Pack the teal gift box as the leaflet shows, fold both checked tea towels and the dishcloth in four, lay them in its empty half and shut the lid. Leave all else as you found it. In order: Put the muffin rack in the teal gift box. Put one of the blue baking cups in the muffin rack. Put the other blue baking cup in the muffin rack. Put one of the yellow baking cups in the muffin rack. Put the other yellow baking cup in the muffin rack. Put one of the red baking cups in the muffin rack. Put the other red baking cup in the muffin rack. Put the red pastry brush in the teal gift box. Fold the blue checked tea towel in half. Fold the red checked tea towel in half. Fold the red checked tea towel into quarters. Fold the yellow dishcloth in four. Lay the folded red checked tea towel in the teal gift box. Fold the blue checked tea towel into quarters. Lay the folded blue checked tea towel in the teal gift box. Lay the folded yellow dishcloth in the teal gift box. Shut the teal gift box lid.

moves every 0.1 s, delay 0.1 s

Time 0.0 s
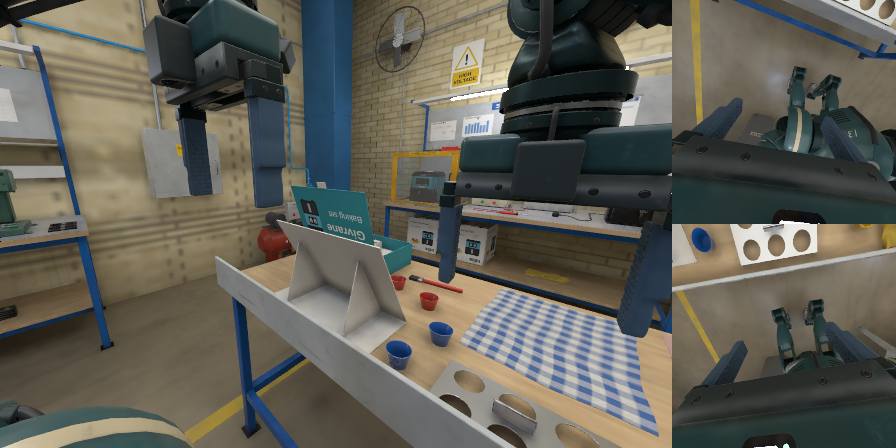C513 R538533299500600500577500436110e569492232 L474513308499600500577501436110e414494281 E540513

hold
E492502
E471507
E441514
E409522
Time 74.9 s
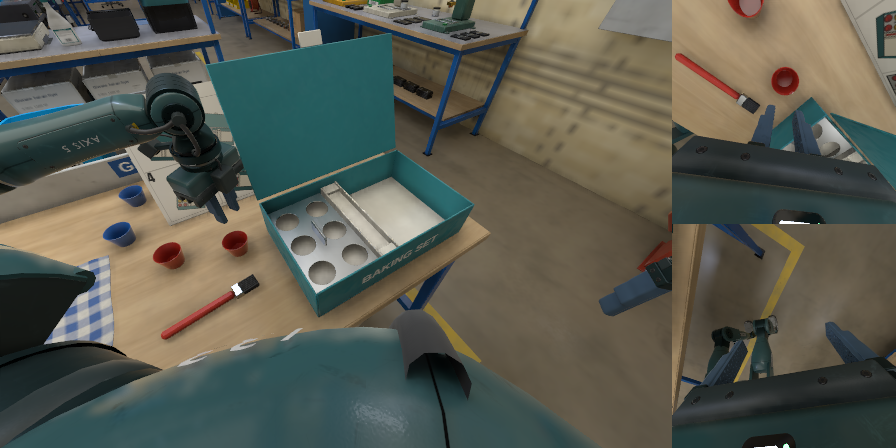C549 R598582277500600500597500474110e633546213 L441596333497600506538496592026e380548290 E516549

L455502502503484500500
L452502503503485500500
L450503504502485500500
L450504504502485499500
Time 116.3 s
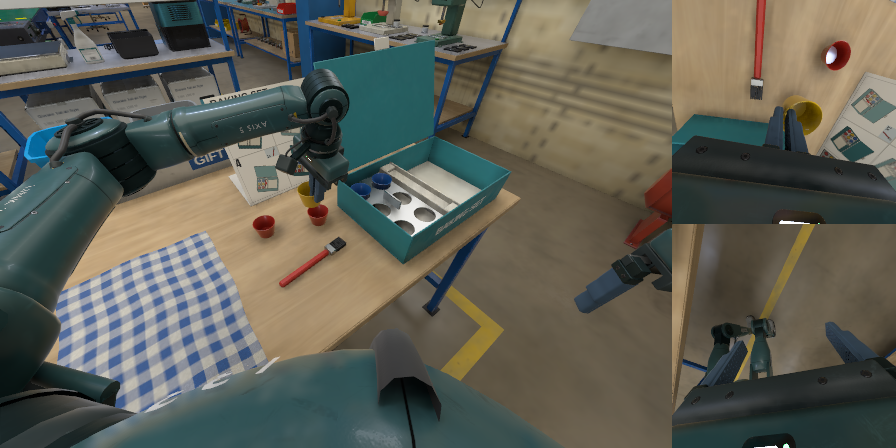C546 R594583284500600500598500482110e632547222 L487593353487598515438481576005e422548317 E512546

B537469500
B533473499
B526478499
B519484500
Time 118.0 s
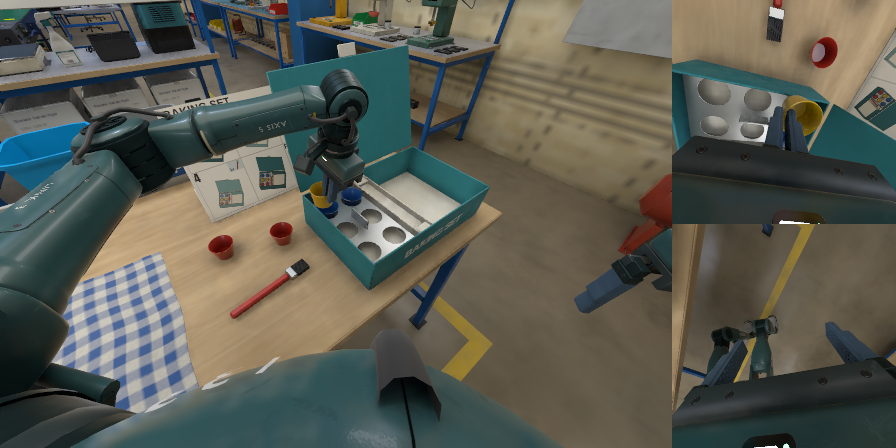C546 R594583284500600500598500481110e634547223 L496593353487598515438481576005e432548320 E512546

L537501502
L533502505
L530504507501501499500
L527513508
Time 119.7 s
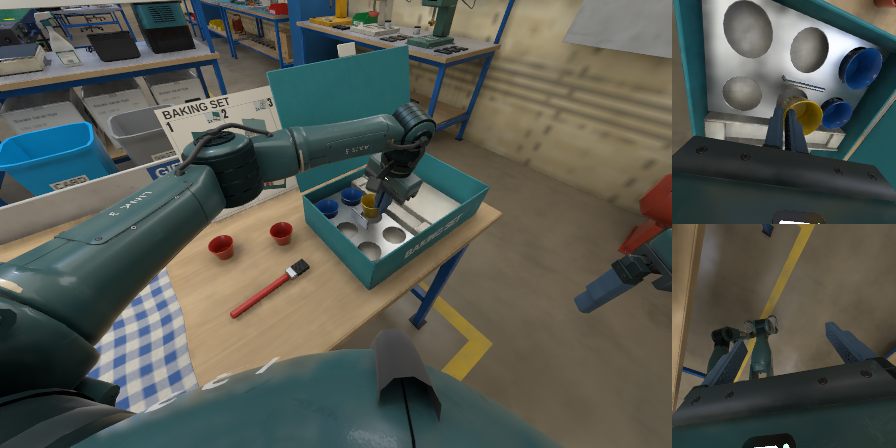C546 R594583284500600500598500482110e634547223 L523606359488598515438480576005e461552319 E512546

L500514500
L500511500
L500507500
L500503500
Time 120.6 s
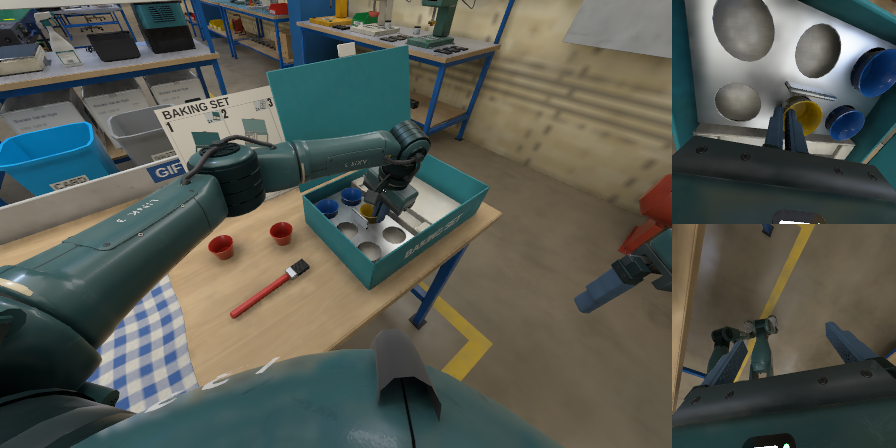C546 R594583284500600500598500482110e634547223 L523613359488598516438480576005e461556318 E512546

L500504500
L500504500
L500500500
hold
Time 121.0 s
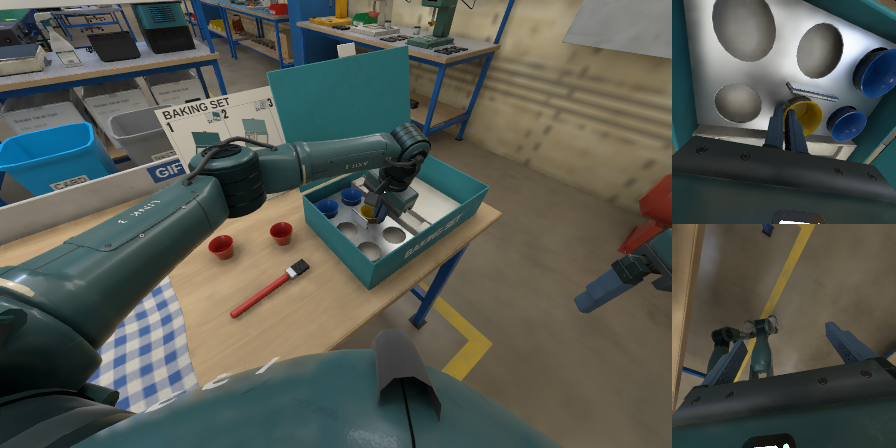C546 R594583284500600500598500482110e634547224 L523614359488598516439480576005e462556318 E512546

hold
hold
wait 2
L499500500500500500510
L499500500500500500509
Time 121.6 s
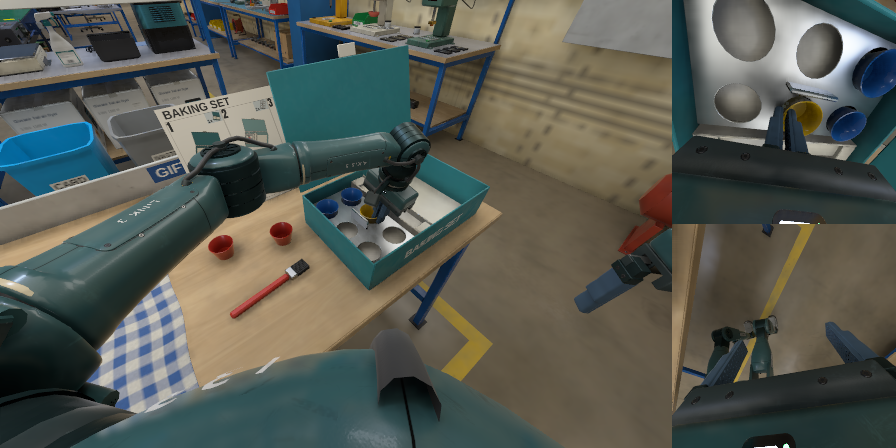C546 R594583284500600500598500482110e634547223 L523614359488598516439480576008e461556318 E512546

hold
hold
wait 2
L500487500
L500474500
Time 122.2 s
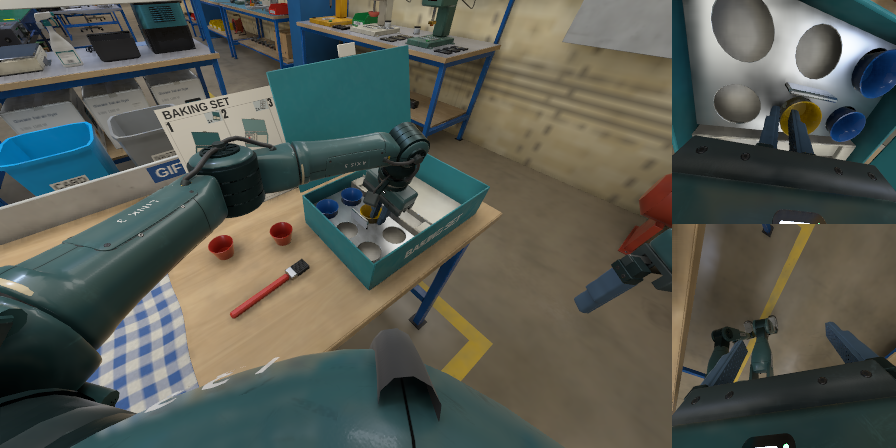C546 R594583284500600500598500482110e634547223 L523614359488598516438480576014e461556318 E512546

L501466500
L500466500
L497476499500499500500
L493489497500497500503
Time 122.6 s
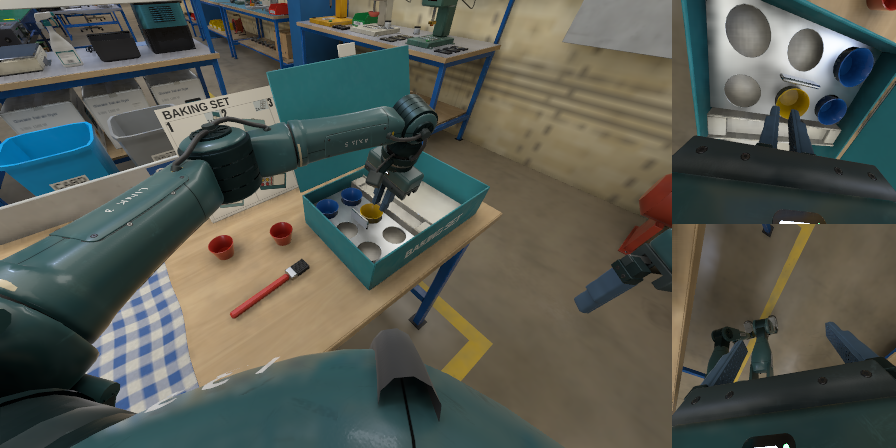C546 R594583284500600500598500482110e634547223 L522599359488598516438480576014e460548320 E512546

L486496495499497501500
L478497493499497501500
L471497491500497500500
L466497488500497500500
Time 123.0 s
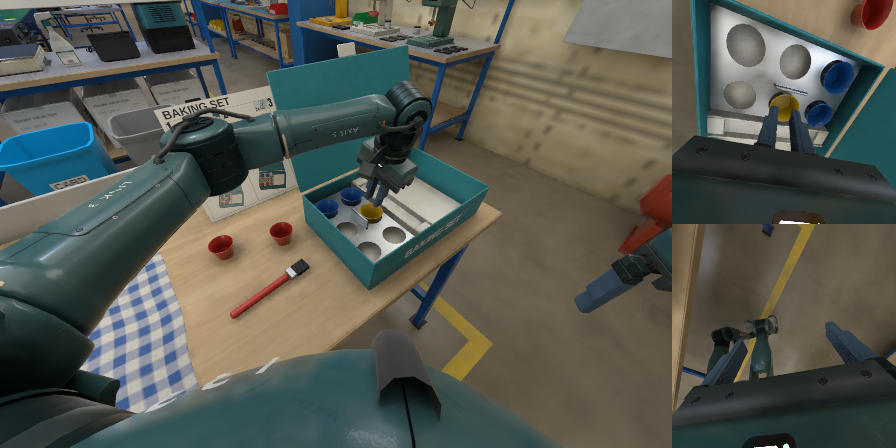C546 R594583284500600500598500482110e634547223 L515597356487598515435480573017e450548321 E512546

L460498486
L456498485499498500500
L453498484499497500500
L450499483500497501503
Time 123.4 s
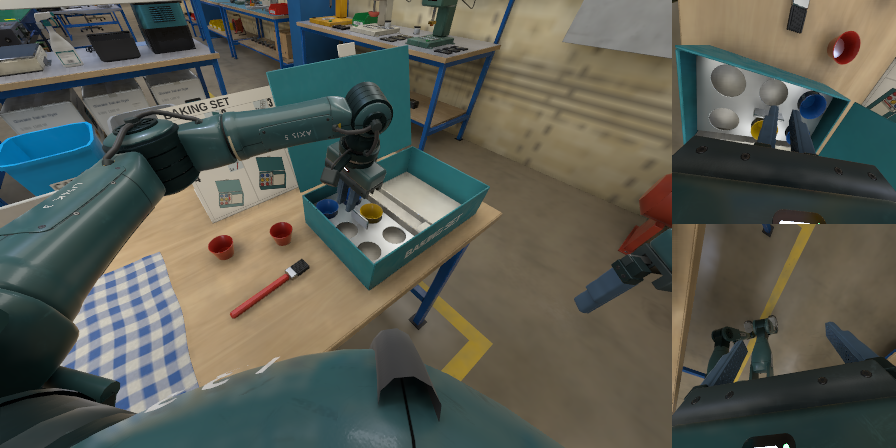C546 R594583284500600500598500482110e634547223 L497596350487598515432480571017e430549320 E512546

L449499483500497501500e448494487
L447499483499497500500e448490483
L447499483499497500500
L448500482499497501500
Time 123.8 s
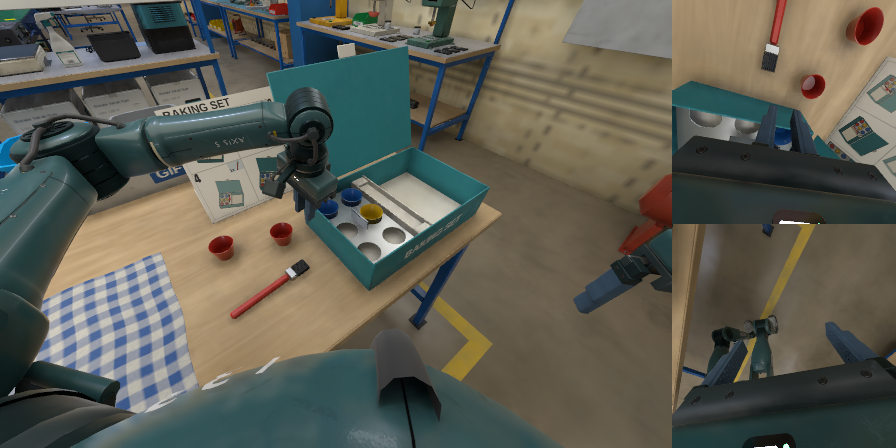C546 R594583284500600500598500482110e634547223 L478596343486598514430480568020e413547315 E512546

L450499483500497501500
L452500484500497500500
L455500485499497500503
L458500487499497500500
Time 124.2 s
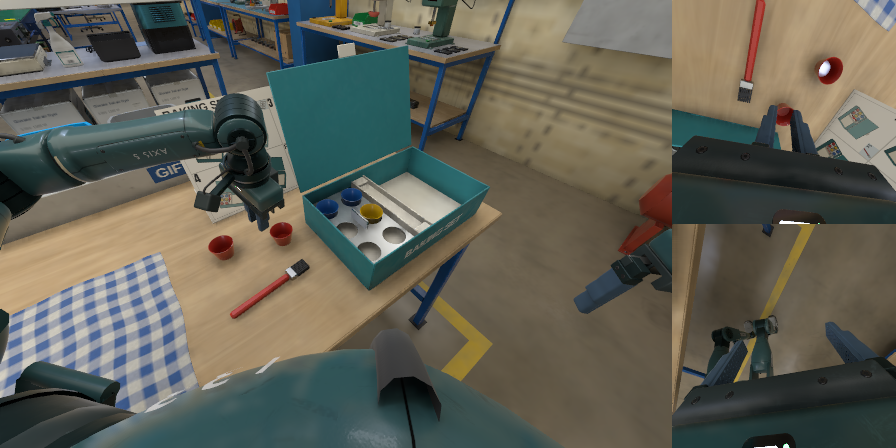C546 R594583284500600500598500482110e634547223 L453595334486598514426480564021e389547299 E512546

L459500488500497501500
L459501487500497501500
L460501487499497500500
L460501487499497500500
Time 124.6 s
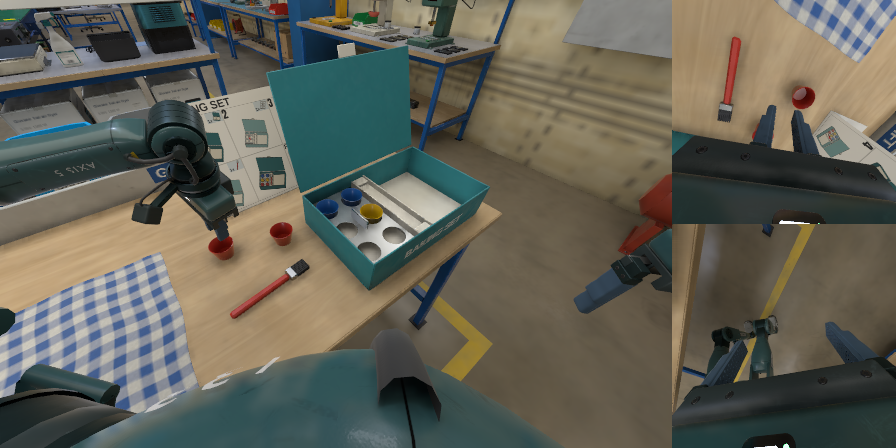C546 R594583284500600500598500482110e634547223 L435596328485598513424480561023e377546283 E512546

L460501487500497500500
L459502488500496500500
L460502488500496501500
L460502488500497501500
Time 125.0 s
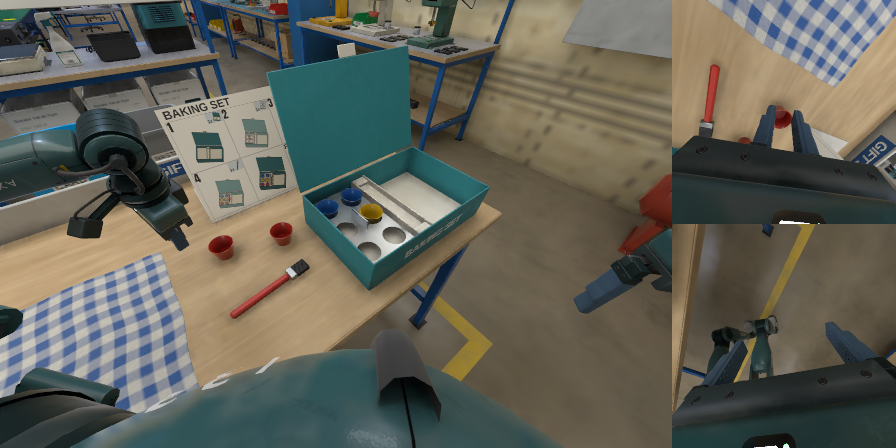C546 R594583284500600500598500482110e634547223 L418596323484598511420481557023e369543265 E512546

L459502487500497500500
L459503487500497500500e492496459
L459503488500497500500e496498462
L460503488500497500500e498497464
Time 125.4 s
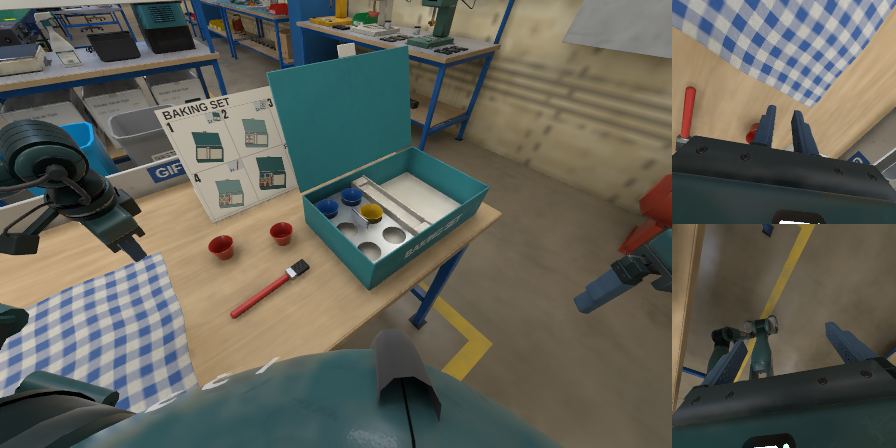C546 R594583284500600500598500482110e634547223 L402597317484598510418481554023e367541251 E512546

L460503488500497501500e500495468
L460503488500497501500e501496470
L460504488500497500500e502497471
L460504488501497500500e503498474
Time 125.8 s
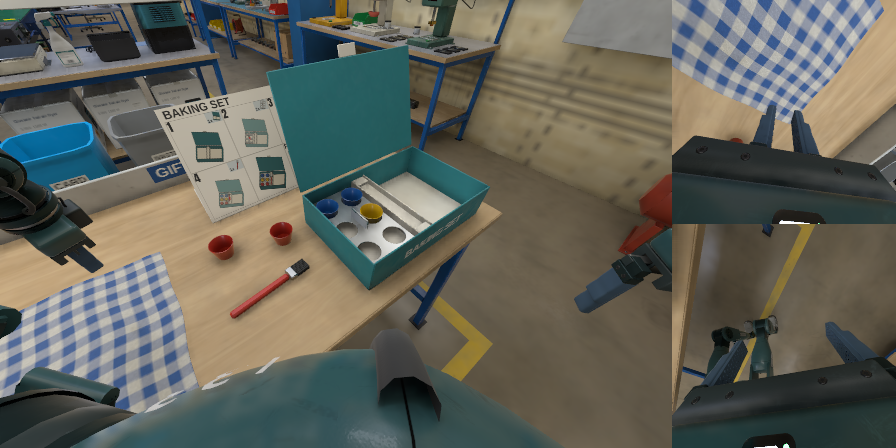C546 R594583284500600500598500481110e634547223 L385598312483598510416480551023e367539237 E512546

L459504488500496501500
L460504488500496500503
L461505488500497500500
L460504488500497501500
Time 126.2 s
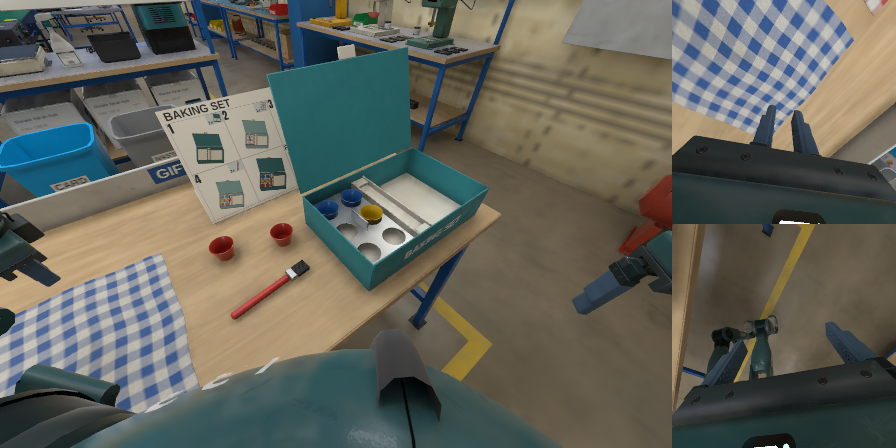C546 R594584284500600500598500482110e634547223 L367601306483598509413481546025e368539227 E512546

L460504488500497501500e503500488
L460505488501497500500e502504492
L460505488500497500500
L460505488500497501500
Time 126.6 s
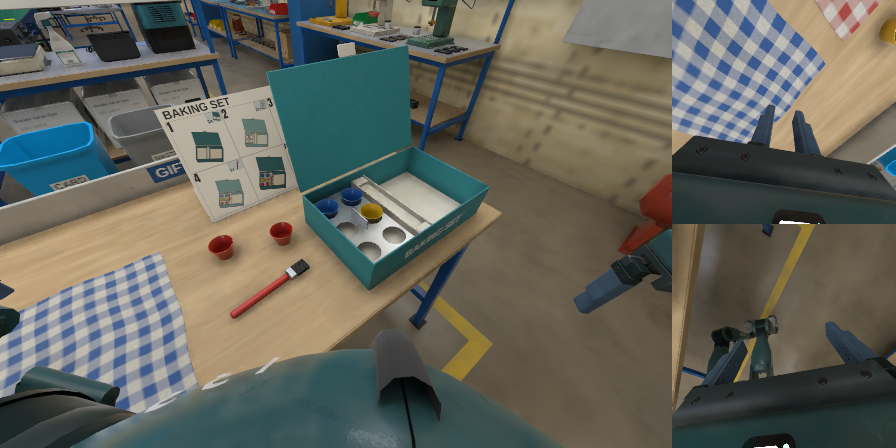C546 R594583284500600500598500481110e634547223 L350603300482598508411481542026e369539222 E512546

L461506488500497501500
L461505488500497500500
L461506488500497500500e499504504
L461508489e498508506
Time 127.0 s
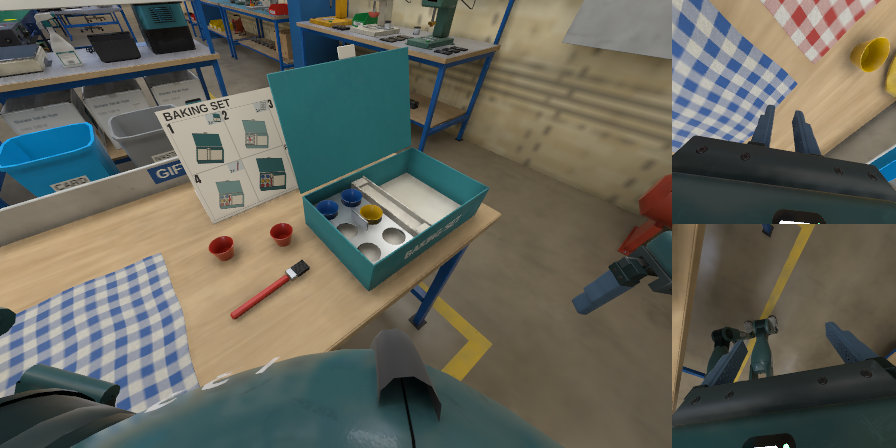C546 R594584284500600500598500482110e634548223 L330606294482598507409481538026e369540222 E512546

L461510489500498501500
L461511489501497501500
L462512489
L461513489500498500500
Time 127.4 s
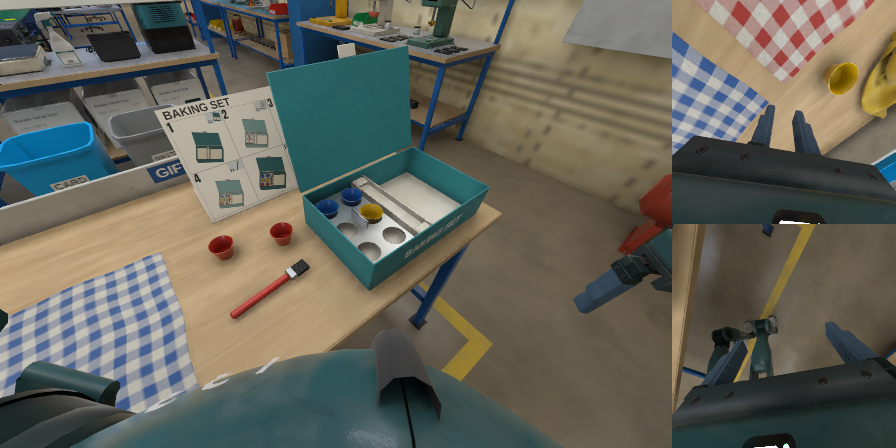C546 R594583284500600500598500481110e634547223 L313610289482598507408480535026e368542227 E512546

L462514490500498500500
L463514490500498501500
L471511491
L480508494500499501500
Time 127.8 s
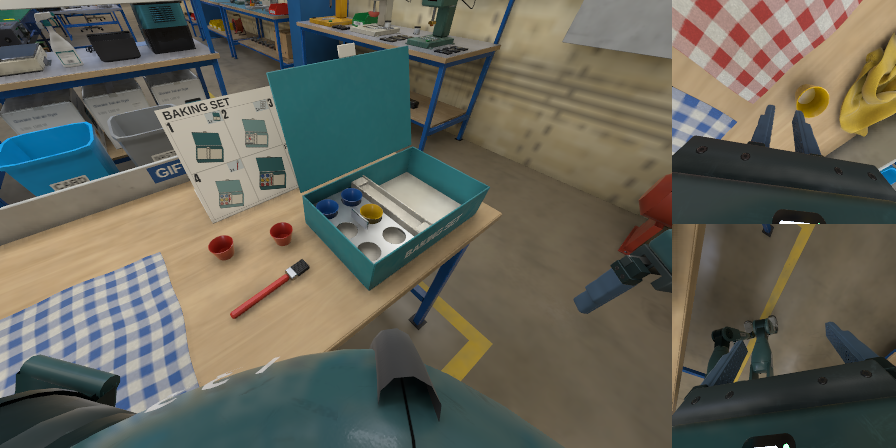C546 R594583284500600500598500482110e634547223 L299615285482598506407481532026e367544236 E512546

L490504498
L497501500
hold
hold
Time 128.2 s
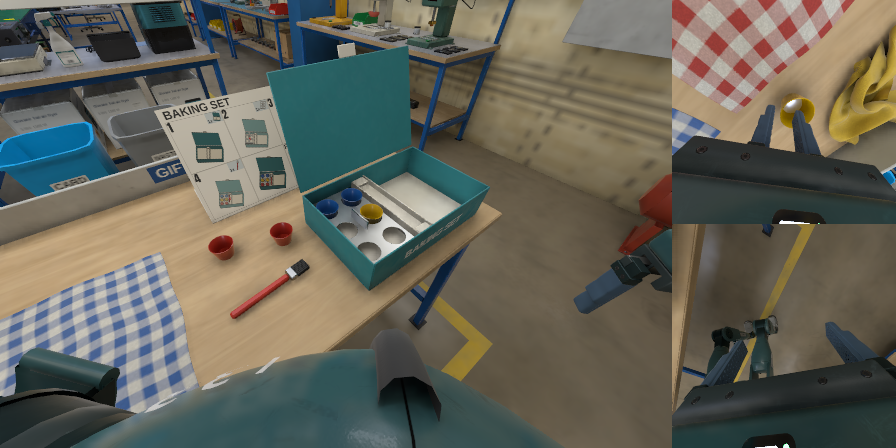C546 R594583284500600500598500481110e634547223 L294617283481598506407480532026e366546242 E512546

L499502501
L499505501500500500496
L499508503
L499510503500500500497
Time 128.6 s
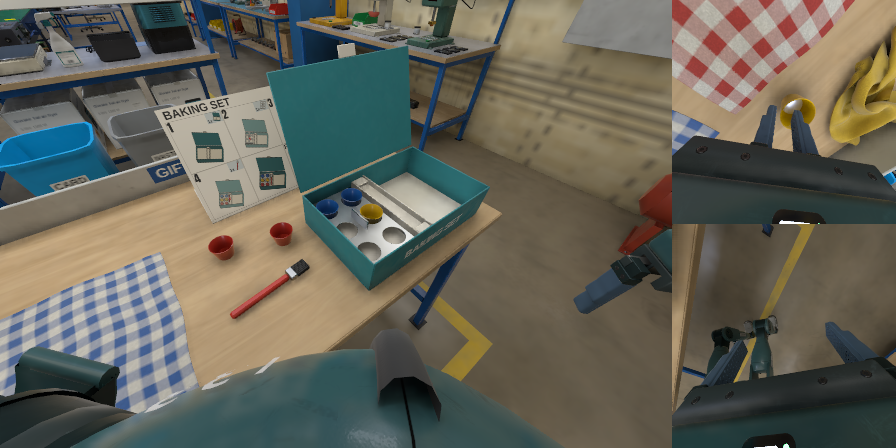C546 R594583284500600500598500482110e634547223 L293619283481598506407480532022e366546243 E512546

L500511504
L499510503
L499508503
L499505502
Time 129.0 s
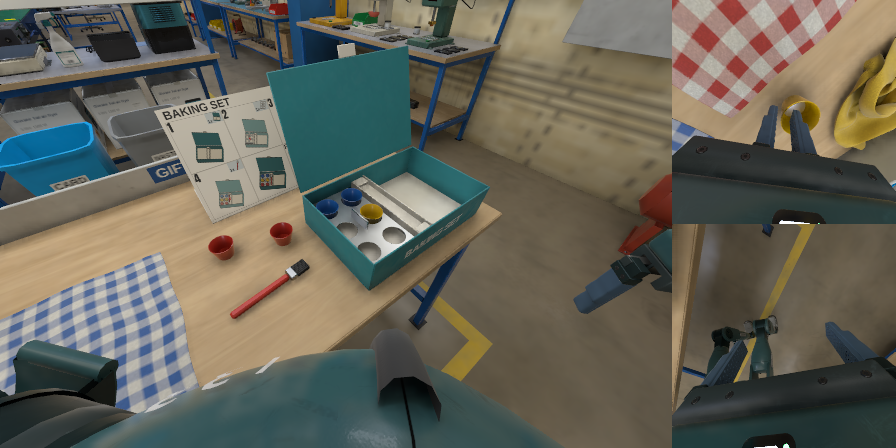C546 R594583284500600500598500482110e634547223 L293623285481598506407480532019e366547246 E512546

hold
hold
hold
L500500500500500500494
hold
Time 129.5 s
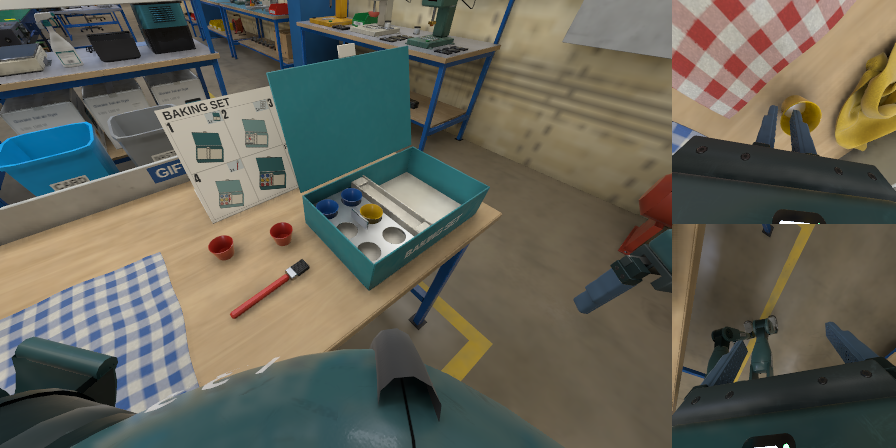C546 R594583284500600500598500482110e634547223 L293624285481598506407480532018e366548248 E512546

L500500500500500500495
hold
L500500500500500500497
hold
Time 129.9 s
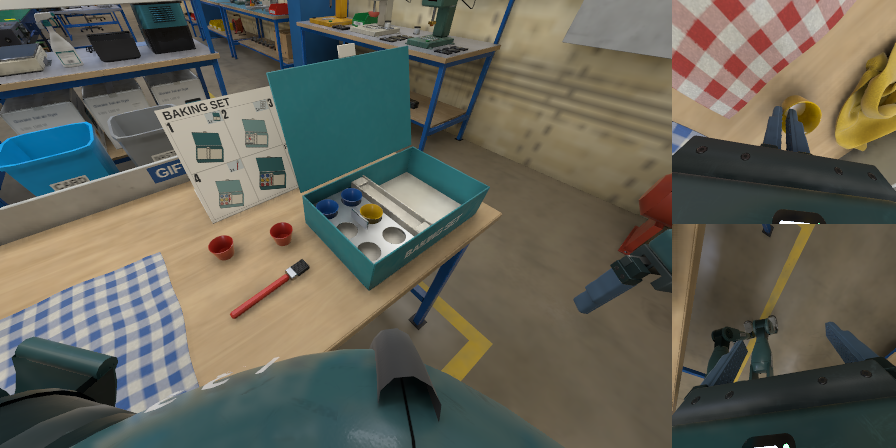C546 R594583284500600500598500482110e634547223 L293624285481598506407480532005e366548248 E512546

hold
hold
L500501500500500500497
hold
hold
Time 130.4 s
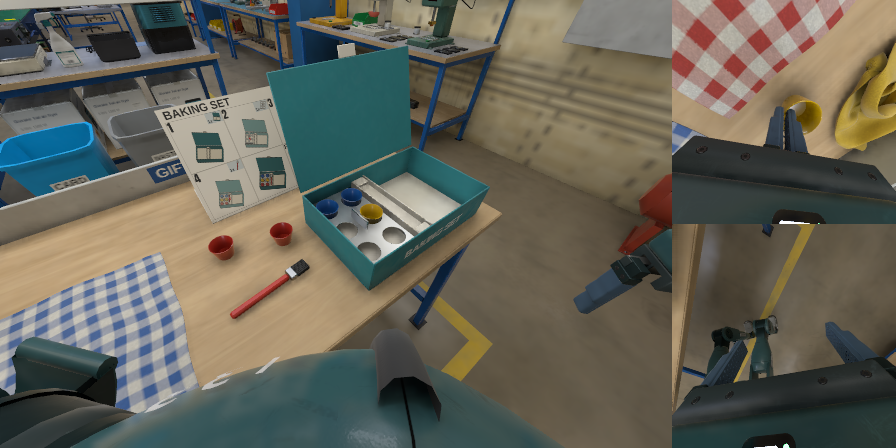C546 R594583284500600500598500482110e634547223 L293624285481598506407480532004e366548248 E512546

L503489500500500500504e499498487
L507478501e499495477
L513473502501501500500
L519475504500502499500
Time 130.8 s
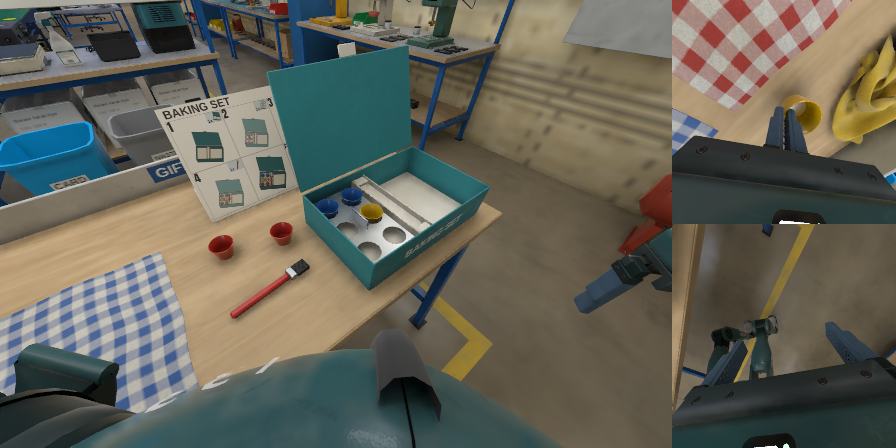C546 R594583284500600500598500481110e634547223 L295618286481598506407480532004e366547243 E512546

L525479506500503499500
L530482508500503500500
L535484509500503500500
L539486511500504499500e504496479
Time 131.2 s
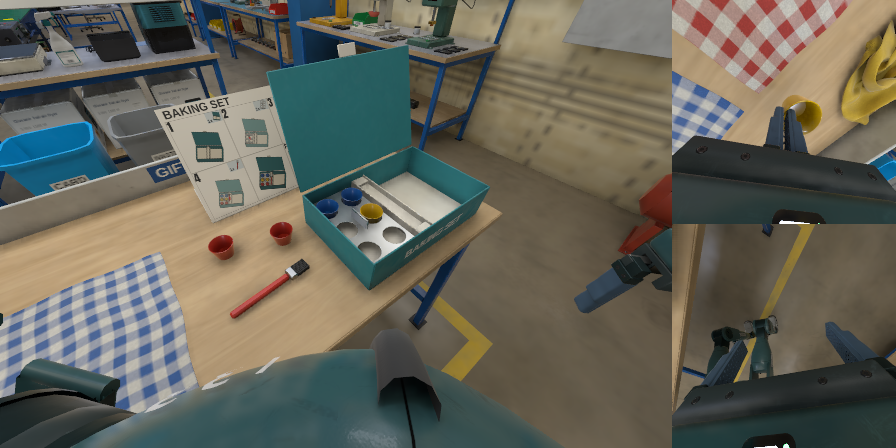C546 R594583284500600500598500481110e634547223 L306609289481598507409479536004e367542232 E512546

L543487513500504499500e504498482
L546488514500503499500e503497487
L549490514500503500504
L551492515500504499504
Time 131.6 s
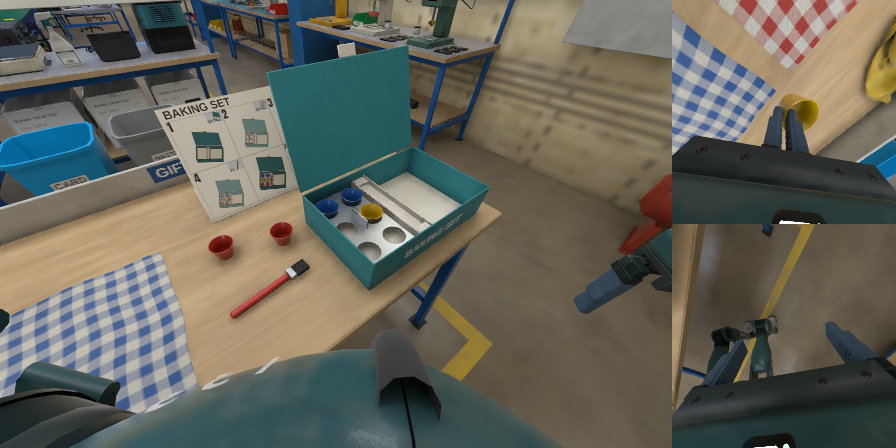C546 R594583284500600500598500482110e634547223 L328603296481598509411479541004e369539222 E512546

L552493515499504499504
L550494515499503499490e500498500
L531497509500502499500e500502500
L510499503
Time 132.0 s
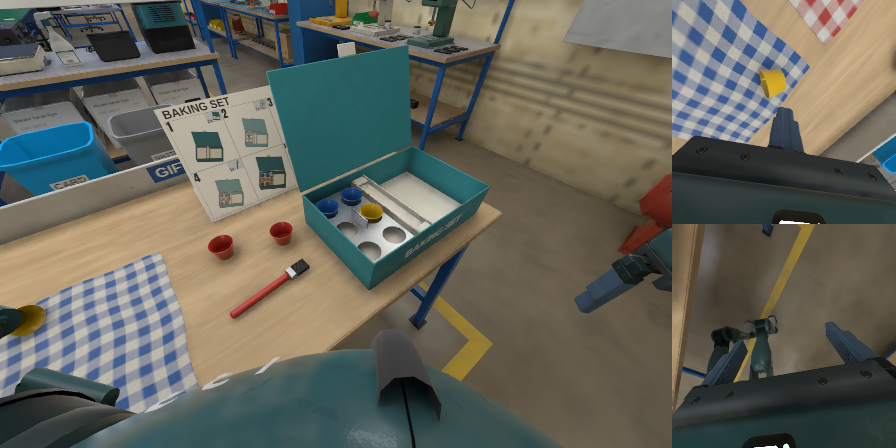C546 R594583284500600500598500481110e634547224 L347599301481598510413479545000e369537222 E512546

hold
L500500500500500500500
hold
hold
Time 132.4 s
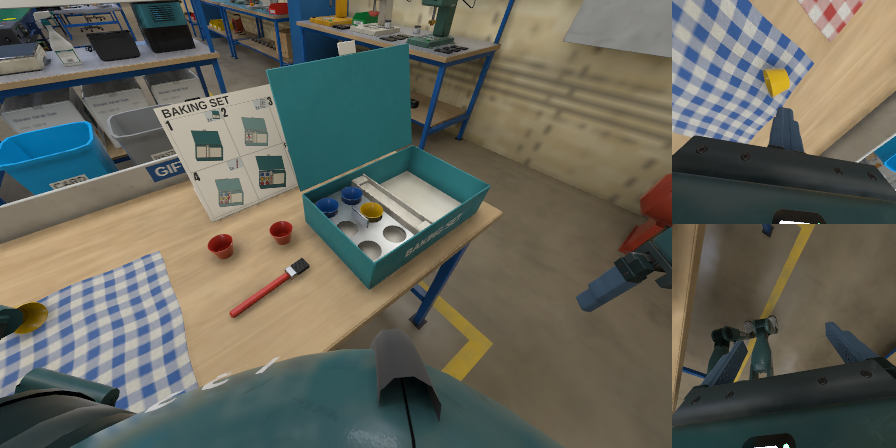C546 R594582284500600500598500481110e634547224 L347599301482598510413479545000e369537222 E512546

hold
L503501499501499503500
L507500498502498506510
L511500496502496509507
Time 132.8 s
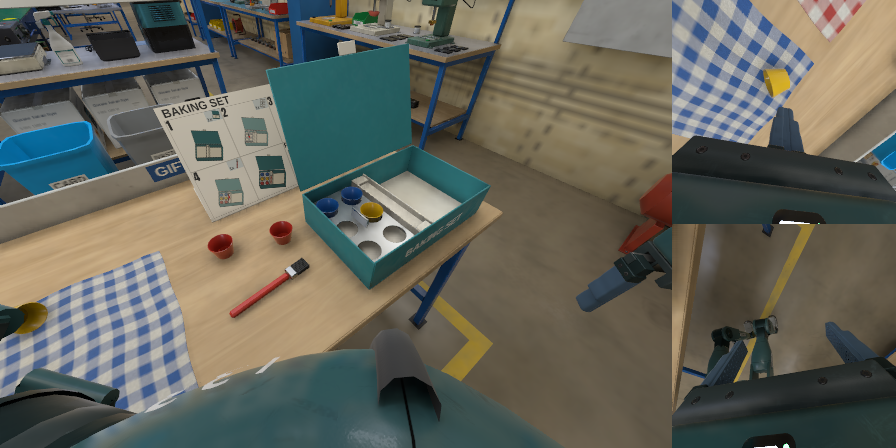C546 R594582284500600500598500482110e634547224 L349599301477597511414475543000e370537221 E512546

L512500496503495511508
L512501496503495512500
L510502496503495512504
L508503497504495512500
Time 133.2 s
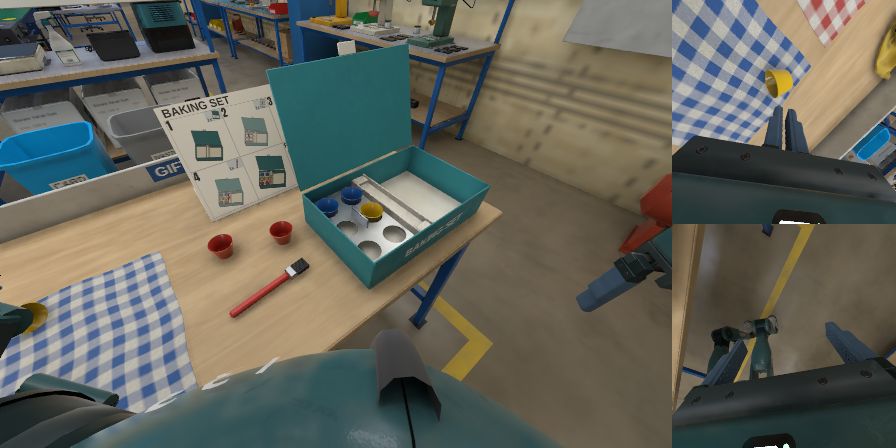C546 R594582284500600500598500481110e634547224 L353599299462592512416460537009e371535219 E512546

L507503497504495512500e500501503
L506503498503495512500e498502506
L505503498503495512504e497501509
L503504498503495512500e496499510
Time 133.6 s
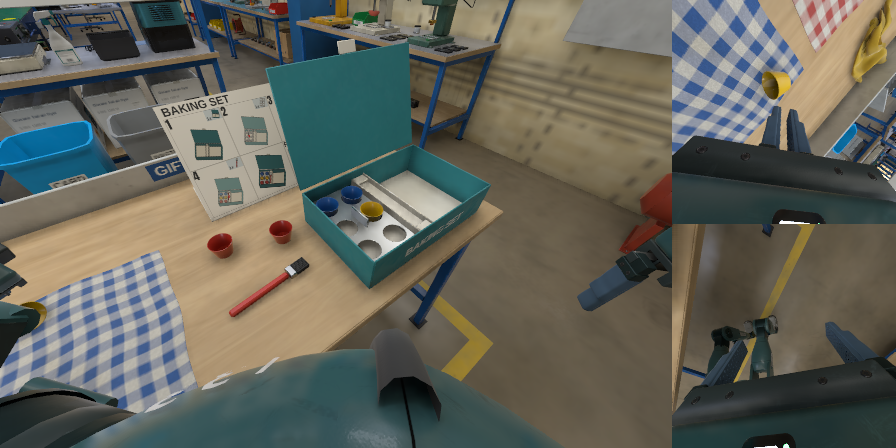C546 R594582284500600500598500482110e634547224 L356600298445582514423443528014e371534220 E512546

L502505498503495512503e496501514
L501505499503495513500
R500500500 L501505499503495513503
L501506499504495512500
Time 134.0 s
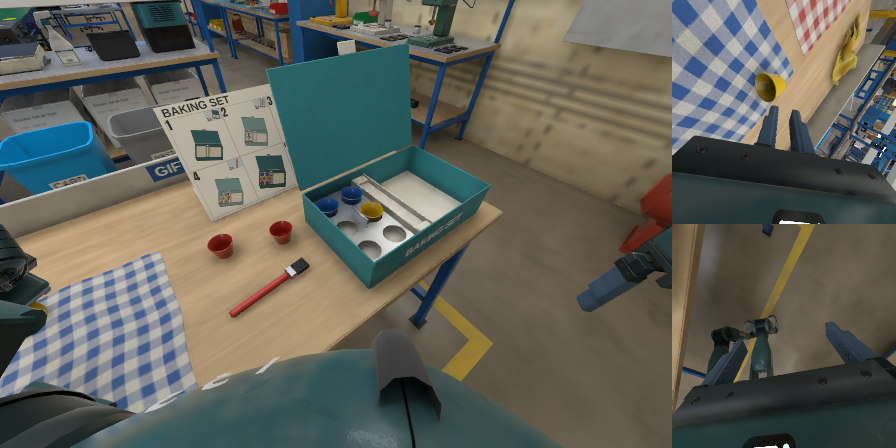C546 R594582284500600500598500482110e634547224 L357602298429569513433428519020e369535226 E512546

L500506499504495512500
L499507499503495512500
L499507499503495512505
L499508499503495513500
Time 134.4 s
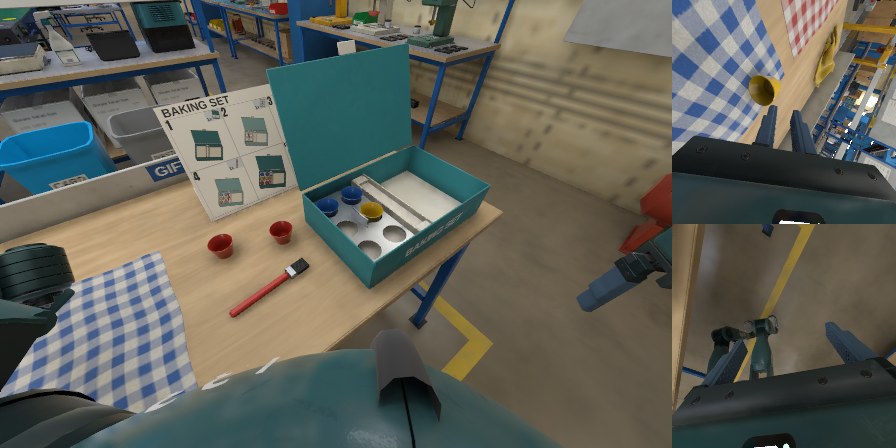C546 R594582284500600500598500482110e634547224 L357605297417554511446416510024e367536236 E512546

L498509499503495512500
L495512500502497509500
L492516500502498506500
L490516500
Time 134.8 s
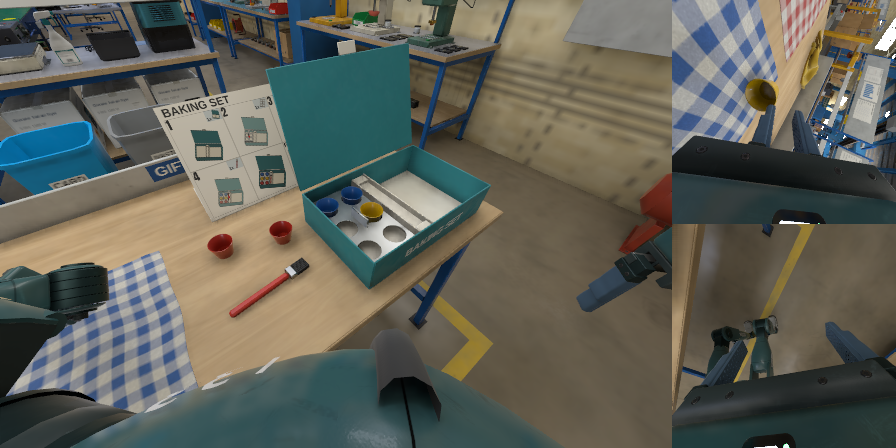C546 R594582284500600500598500482110e634547224 L355610297408539508461408503025e366541249 E512546

L491514501
L495508501
L498503500
hold
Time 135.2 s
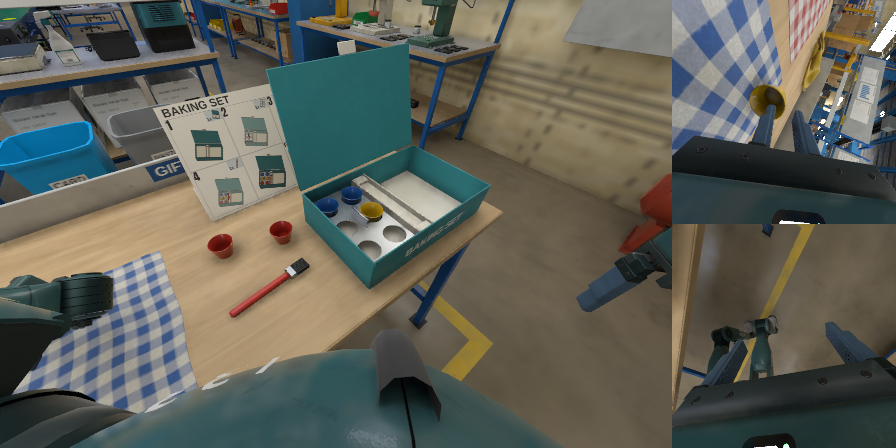C546 R594582284500600500598500482110e634547224 L352614297408539508461408503025e367542251 E512546

hold
L498501501
L495502501500499500497
L491503501
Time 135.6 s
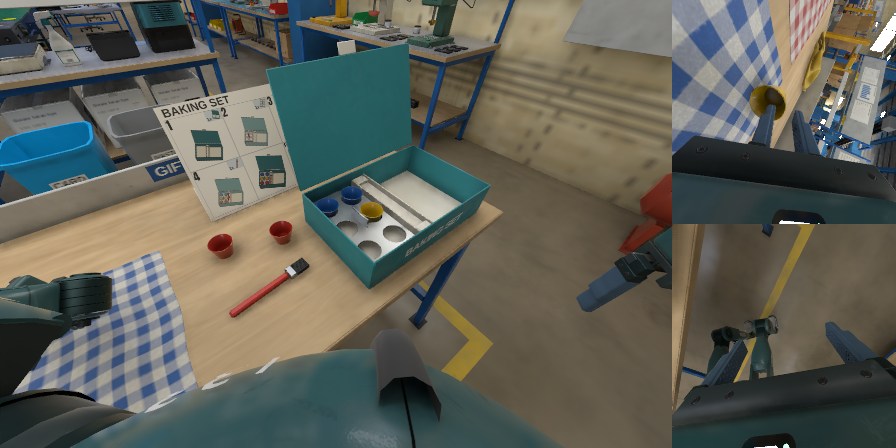C546 R594582284500600500598500481110e634547224 L351615297408539507461408503022e367542251 E512546

L489504502500500500497
L489504502
L489504501
L491503501
